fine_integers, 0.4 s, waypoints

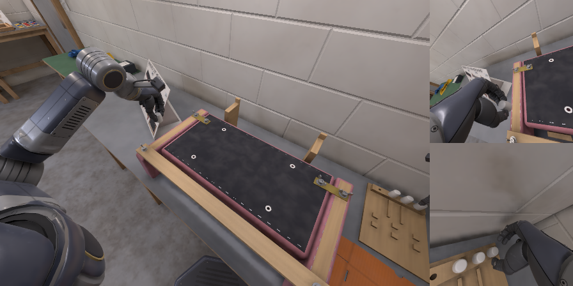R 463 -733 75, 0 0 -100, 26 -96 0, 38, tips 15 20 125, 23 73 125, 6 72 125, -10 40 66, -21 39 60. L 522 281 303, 0 0 -100, -100 0 0, 14, tips 14 -32 124, 23 -62 125, 6 -59 125, -10 -43 56, -22 -42 51. Base. Camera 112 11 659, 66 11 -75, 16 -99 0
46265,-73318,7481,-31114,-4168,5,3795,1503,1971,12455,2338,7288,12549,635,7246,12523,-966,4032,6561,-2097,3909,5958,52160,28143,30284,22206,-22217,-15,1382,1391,-3161,12429,2329,-6188,12535,584,-5898,12483,-1009,-4323,5585,-2184,-4169,5069,0,0,0

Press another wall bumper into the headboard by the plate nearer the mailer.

46153,-73299,7264,-31096,-4303,6,3662,1503,2086,12455,2338,7199,12540,635,7224,12515,-966,4032,6653,-2112,3915,5989,52130,28162,30291,22205,-22215,-12,58,1654,-4788,11910,2136,-5000,12135,581,-5456,12279,-1021,-4350,5568,-2127,-4130,5104,-2,1,7
